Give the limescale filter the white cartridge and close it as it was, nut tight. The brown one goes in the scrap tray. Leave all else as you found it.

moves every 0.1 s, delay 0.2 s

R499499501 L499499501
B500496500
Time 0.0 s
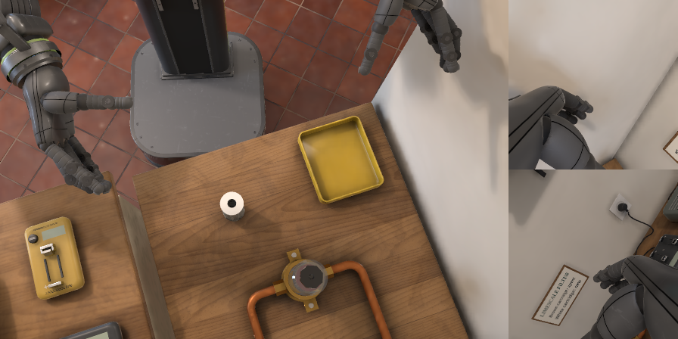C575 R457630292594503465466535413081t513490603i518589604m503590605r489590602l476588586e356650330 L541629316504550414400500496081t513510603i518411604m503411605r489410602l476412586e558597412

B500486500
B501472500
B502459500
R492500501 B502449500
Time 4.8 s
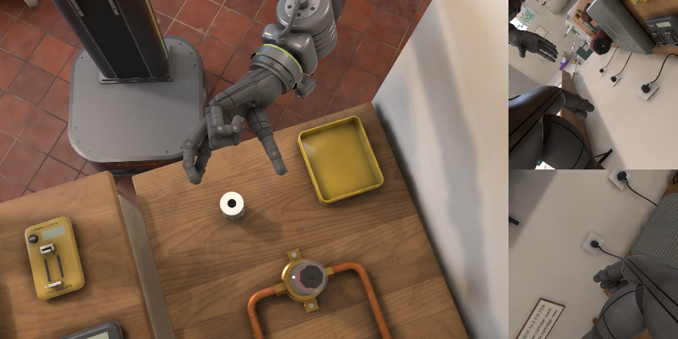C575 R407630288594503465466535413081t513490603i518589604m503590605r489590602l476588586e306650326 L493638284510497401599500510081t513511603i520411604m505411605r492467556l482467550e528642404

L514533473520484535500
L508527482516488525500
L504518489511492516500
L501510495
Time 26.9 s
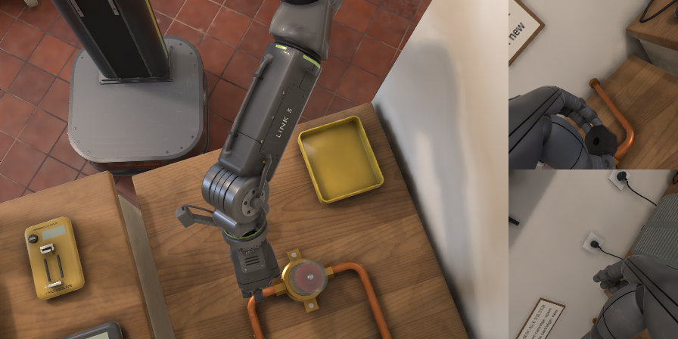C575 R406630288594503465466535413081t513490603i518589604m503590605r489590602l476588586e306650326 L492705261501600500475500597030t513483604i520441605m505440605r492465548l482466543e513638351

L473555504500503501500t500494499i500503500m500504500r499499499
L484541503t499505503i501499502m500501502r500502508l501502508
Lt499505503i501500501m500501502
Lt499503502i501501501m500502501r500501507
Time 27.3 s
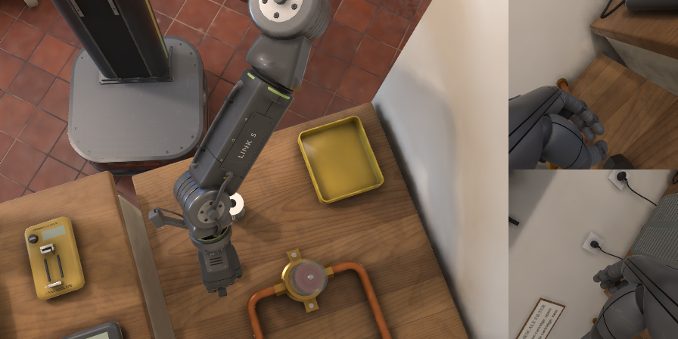C575 R406630288594503465466535413081t513490603i518589604m503590605r489590602l476588586e306650326 L478723262500600500480500598005t514467601i519450604m505449603r492464547l482465542e508645344

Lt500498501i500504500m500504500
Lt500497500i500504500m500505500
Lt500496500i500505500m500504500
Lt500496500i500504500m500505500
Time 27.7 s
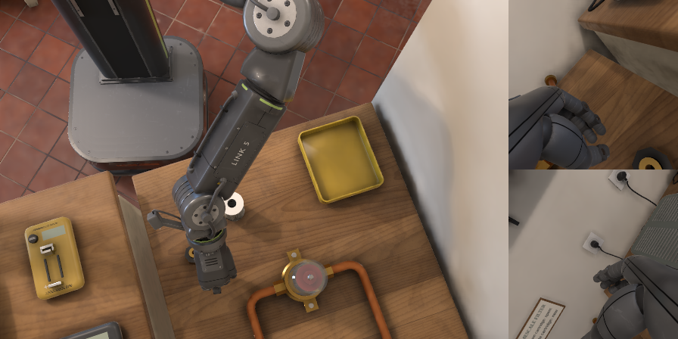C575 R406630288594503465466535413081t513490603i518589604m503590605r489590602l476588586e306650326 L477728262500600500481500598008t513471604i520451605m505451605r492466555l482467550e506648343

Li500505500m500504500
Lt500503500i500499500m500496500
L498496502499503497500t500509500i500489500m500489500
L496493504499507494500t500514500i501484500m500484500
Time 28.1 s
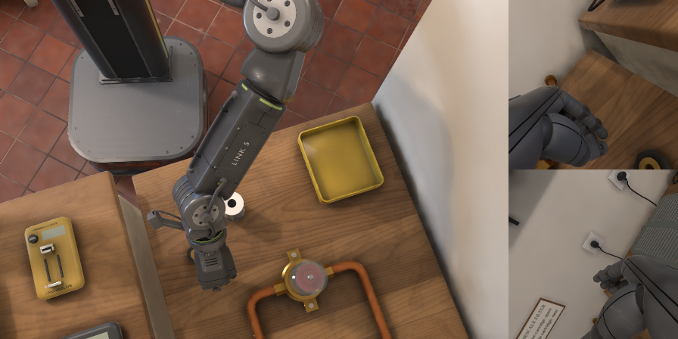C575 R406630288594503465466535413081t513490603i518589604m503590605r489590602l476588586e306650326 L477728262500600500481500598000t513467604i520456605m505457605r492466556l482467550e506648343

L492490507498511491500t500517500i500481500m500482500
L490490509498514488500t500518500i500482500m500482500
L488491511497517486500m500488500
L487493512497518485500e503501503
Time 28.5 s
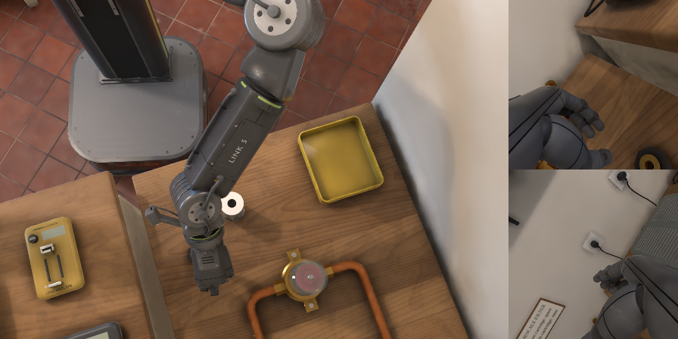C575 R406630288594503465466535413081t513490603i518589604m503590605r489590602l476588586e306650326 L476727263505600499487502599027t513480604i521441605m505440605r492466556l482467550e507647343

L486494512497518485500
L486495512498518485500
L486495512498518485500
L486496513497518485500
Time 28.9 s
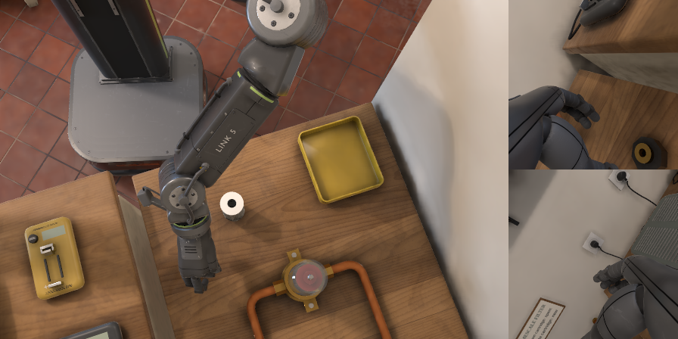C575 R406630288594503465466535413081t513490603i518589604m503590605r489590602l476588586e306650326 L472724266521598493507506600051t513492604i520429605m505429605r492466556l482467550e508646344

L487497513497518485500
L487498513497519486500e501504501
L488500512497518486500e502507501
L488501512497518486500
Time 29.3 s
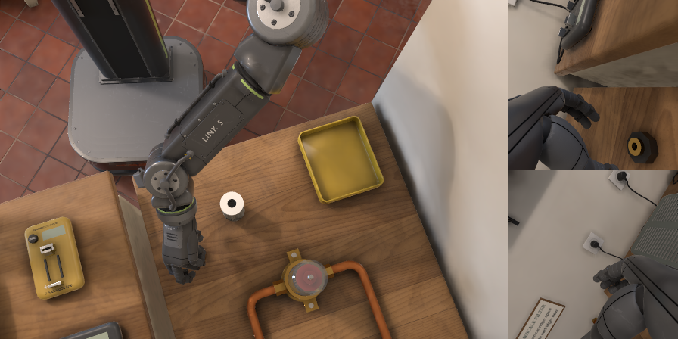C575 R406630288594503465466535413081t513490603i518589604m503590605r489590602l476588586e306650326 L468723270535592484528505596051t513493604i520429605m505429605r492466556l482467550e508645344

L491503510498515488500
L493505508498512490500
L496504505499507494500
hold
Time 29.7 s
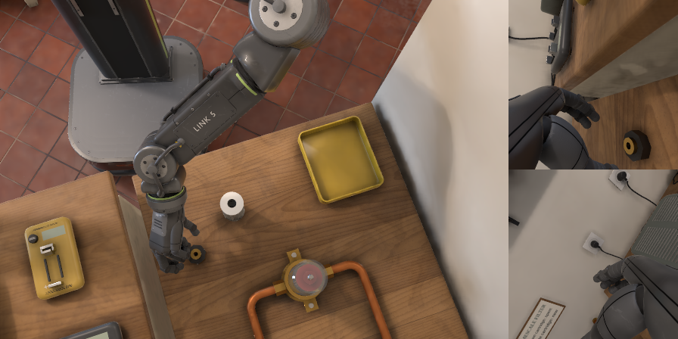C575 R406630288594503465466535413081t513490603i518589604m503590605r489590602l476588586e305650326 L465723273545585473548502588051t513493604i520429605m505429605r492466556l482467550e508647345

hold
hold
hold
hold
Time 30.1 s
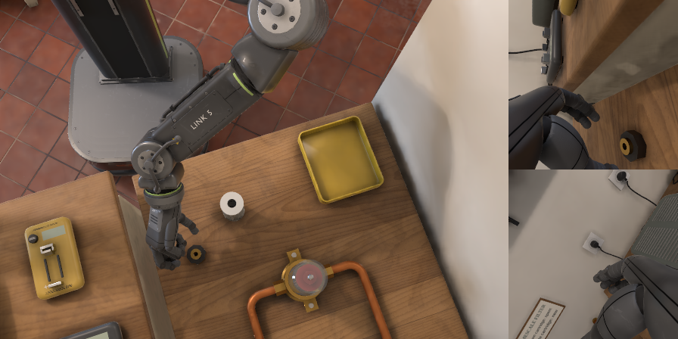C575 R406630288594503465466535413081t513490603i518589604m503590605r489590602l476588586e305650326 L464724274548583470553500585051t513493604i520429605m505429605r492466556l482467550e508648344

L500499500
L501499500
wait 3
L500505501498500496500t500498500i500502500m500502500
L500509501496500493500t500495500l500500499e495512495
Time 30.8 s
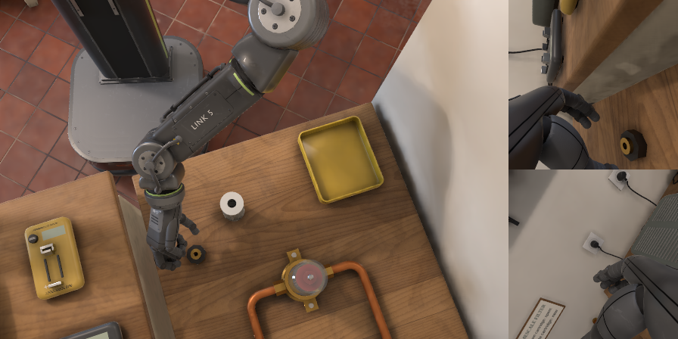C575 R406630288594503465466535413081t513490603i518589604m503590605r489590602l476588586e305650326 L465724274548583470553500585051t513493604i520429605m505429605r492466556l482467550e508648345

L500513501494500490500t500498500e494521495
L500514500493500490500e493520494
L501514500493500490500e492519494
L501513500494500492500l500500501e491515493
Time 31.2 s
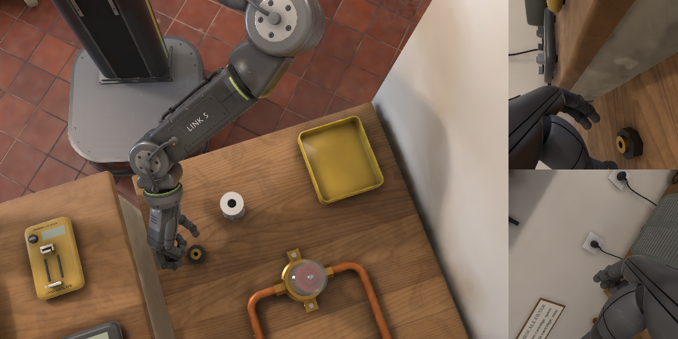C575 R406630288594503465466535413081t513490603i518589604m503590605r489590602l476588586e306650326 L465727273554577467553500585047t513490604i520431605m505430605r492466556l482467550e507651344

L503515499496500494500t500499500i500501500m500501500
L505518498
L506517497
L505514498t500497500i500503500m500503500
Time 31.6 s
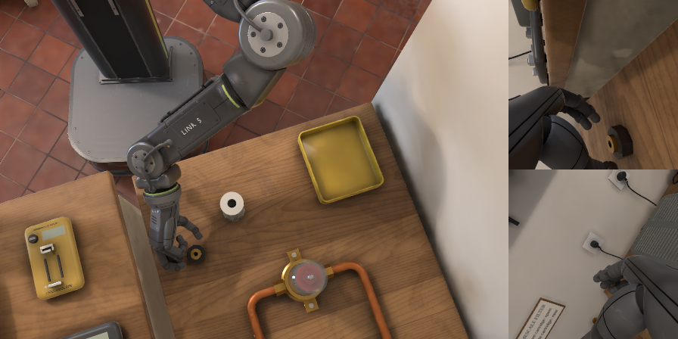C575 R406630288594503465466535413081t513490603i518589604m503590605r489590602l476588586e306650326 L466732273560570462553500585046t513490604i520431605m505431605r492466556l482467550e505656342

L503509499t500495500i500505500m500505500
L502506500i500505500m500505500
Lt500496500i500505500m500505500
Lt499496500i500505500m500505500
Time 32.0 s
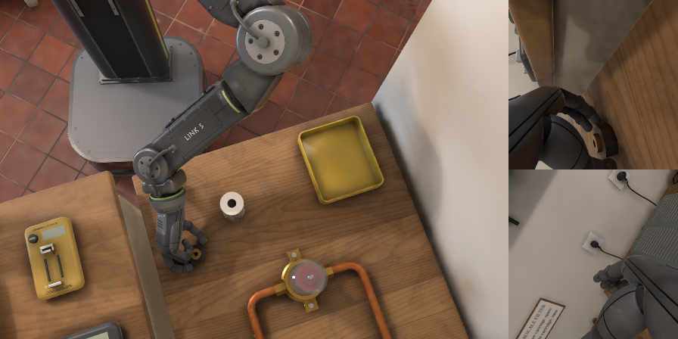C575 R406630288594503465466535413081t513490603i518589604m503590605r489590602l476588586e306650326 L468737272561570462553500585039t513486604i520435605m505435605r492466556l482467550e504659341

Li500505500m500505500
Lt500501500i500506500m500500499
Li500506500m500499500
Lt500496499i500502499m500502499
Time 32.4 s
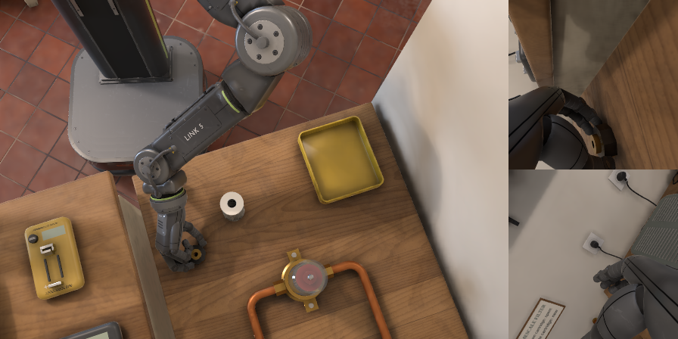C575 R406630288594503465466535413081t513490603i518589604m503590605r489590602l476588586e306650326 L468737272561570462553500585033t512484605i520438606m505439606r492466556l482467550e504660341

Lt501488498i500504499m500506499r500500498l500500498
Lt501483497i500506498m500508498
Lt501484497i500508498r500500497l501500498
Li499509498l501500498
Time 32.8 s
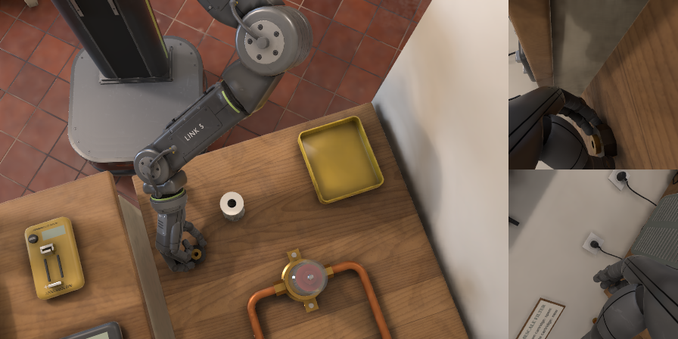C575 R406630288594503465466535413081t513490603i518589604m503590605r489590602l476588586e306650326 L468737272561570462553500585031t513483604i520439605m505440605r492466555l482467549e504660341

Lr500500498
Lr500500498l500500498
Lm500506499r500500498l500500498
hold
L500499501r500500498l500500498
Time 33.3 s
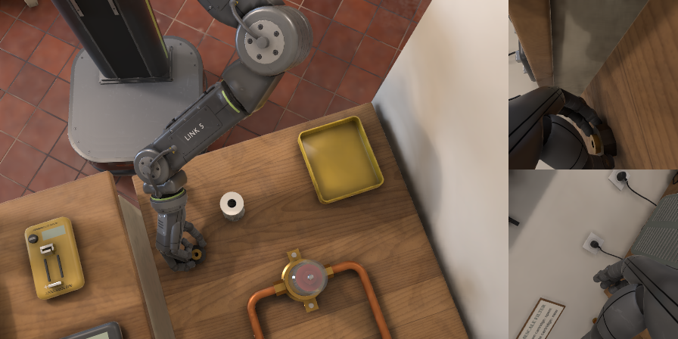C575 R406630288594503465466535413081t513490603i518589604m503590605r489590602l476588586e306650326 L468737272561570462553500585030t513483604i520440605m505441605r492466551l482467546e504660341

L500490501502500502500
L501481501504501505500
L501480501507501511500t501487498i499507499r500499498l500499499
L502485502511501515500t501490498i499506499m500504499e512479509
L502491502513501519500l500499499
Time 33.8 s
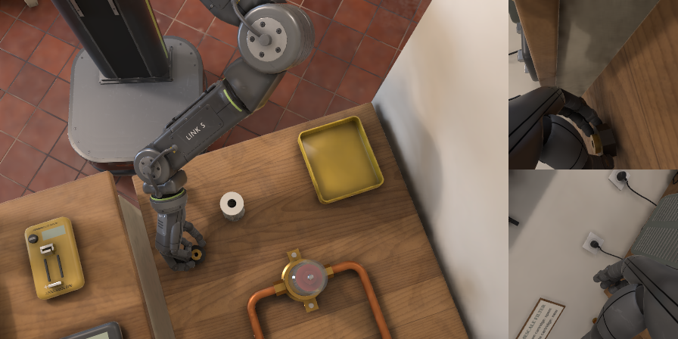C575 R406630288594503465466535413081t513490603i518589604m503590605r489590602l476588586e306650326 L468735272559572463553500585029t512482604i520440605m505441605r492467549l482467544e505658342

L502493501514501520500t502489498r500499499l500499499
L503494500515501521500t502488497i499508498m500505498
L502494500515501521500t502486497m500506498r499499500e507489508
L503494500514501521500i499509498r499499500e505491505
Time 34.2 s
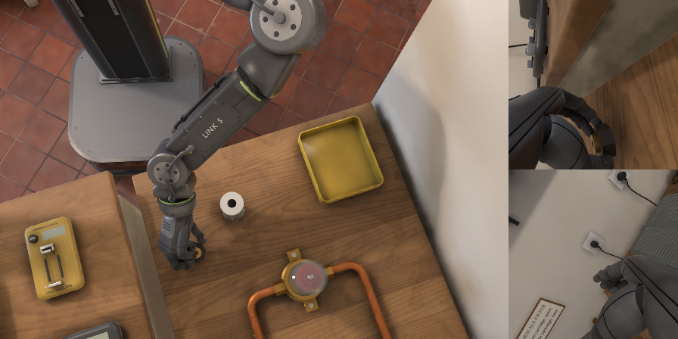C575 R406630288594503465466535413081t513490603i518589604m503590605r489590602l476588586e306650326 L468731272544586473554499584029t512482604i520439605m505441605r492465547l482465543e509652346

L502494500514501521500t502486497e504494504
L503495500514501521500e502499502
L503496500514501521500e503505504
L502496500514501521500
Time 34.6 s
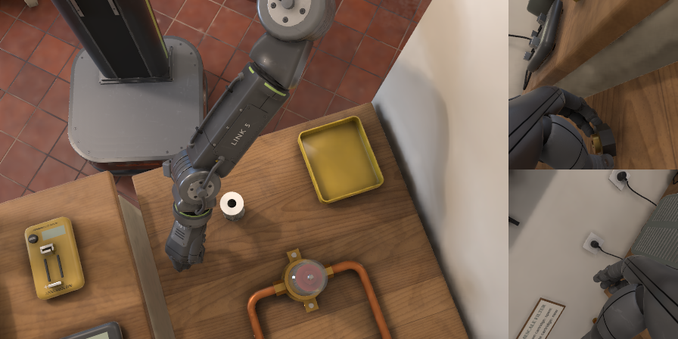C575 R406630288594503465466535413081t513490603i518589604m503590605r489590602l476588586e306650326 L468731273522597488556498583029t512482604i520440605m505441605r491464547l482465543e511648348

L501497500514501521500t502490498i499506499m500504498
L501497501514501521500
L501498502514501522500
L501498502514501522500
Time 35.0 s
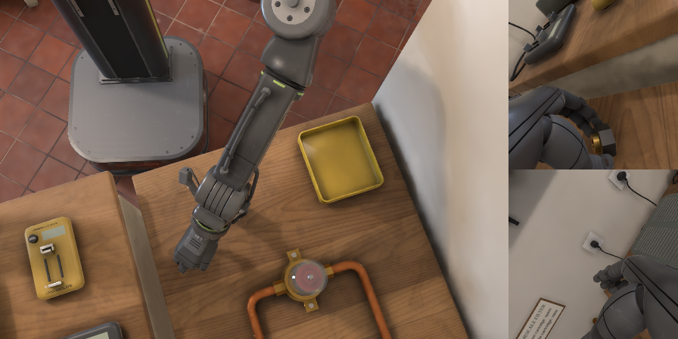C575 R406630288594503465466535413081t513490603i518589604m503590605r489590602l476588586e306650326 L469730273499600504557497582029t512482604i520440605m505442605r491464547l482465543e512651349

L501499502514501522500
L501500502513501521500
L502501502513501520500t501489498i499508499
L501503501511501516500t501487497i499508498m500505498
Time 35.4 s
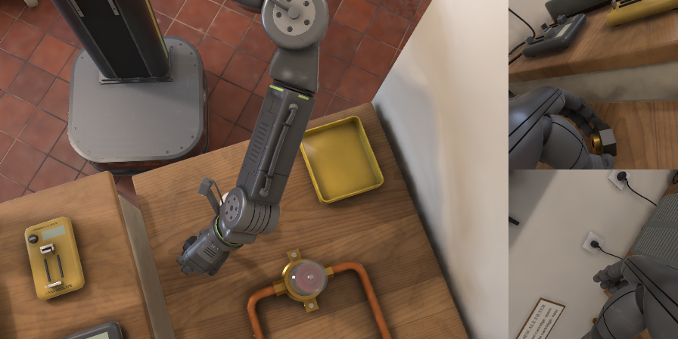C575 R406630288594503465466535413081t513490603i518589604m503590605r489590602l476588586e306650326 L469729274475595520559498581029t513482604i520439605m505441605r491464547l482465543e511659349

L501504501508501512500t501486497i499509498m500506498
L499503501505501507500t502486497
L499502502t502488498i499507499m500504499
Lt502490498i498506499
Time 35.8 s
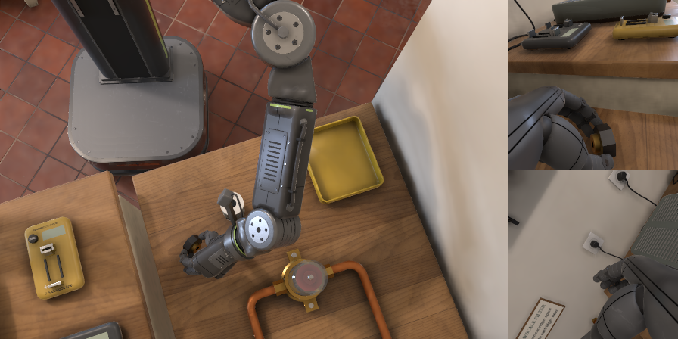C575 R406630288594503465466535413081t513490603i518589604m503590605r489590602l476588586e306650326 L469730274458584533560499580029t512482604i520440605m505442605r491464547l482465543e506666346

hold
hold
hold
L500501501
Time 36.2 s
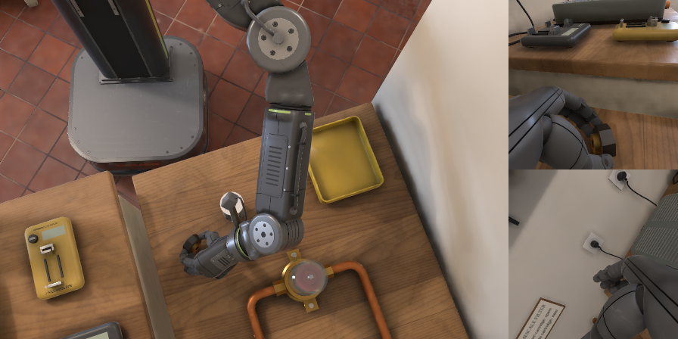C575 R406630288594503465466535413081t513490603i518589604m503590605r489590602l476588586e306650326 L469731274455582535561499580029t512482604i520439606m505441605r491464547l482465543e505667345

L500504501
L500506501
L500506501
L499506501
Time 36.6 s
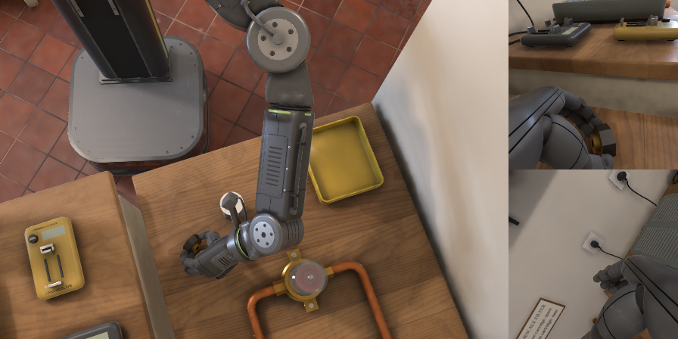C575 R406630288594503465466535413081t513490603i518589604m503590605r489590602l476588586e306650326 L469731274455582535561499580029t512482604i520439606m505441605r491464547l482465543e505668345

L499506501e495510499
L500505501
hold
L499499501
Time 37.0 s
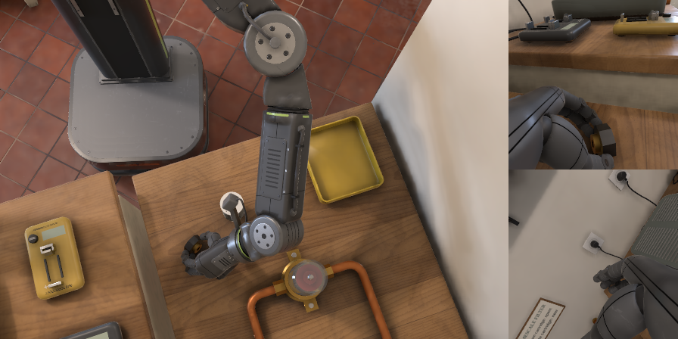C575 R406630288594503465466535413081t513490603i518589604m503590605r489590602l476588586e306650326 L469734274455582535561499580029t512482604i520439606m505441605r491464547l482465543e504670344

Lt501489498i499508498m501505498
hold
hold
hold
